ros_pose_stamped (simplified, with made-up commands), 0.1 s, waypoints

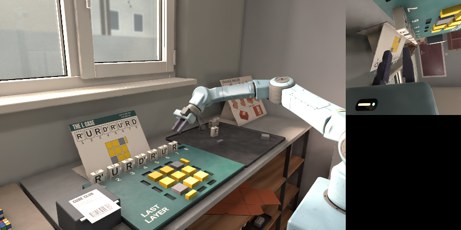R 688 71 110, 10 74 -67, -99 13 0, 23. Camera 40 817 445, 65 -71 -26, -73 -68 1
pose: {position: {x: 0.6881, y: 0.0712, z: 0.1103}, orientation: {x: -0.602, y: 0.687, z: 0.268, w: 0.306}}
gripper: {position: 0.0228}

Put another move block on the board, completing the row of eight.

pose: {position: {x: 0.7082, y: -0.0113, z: 0.1163}, orientation: {x: -0.467, y: 0.800, z: 0.191, w: 0.324}}
gripper: {position: 0.0288}
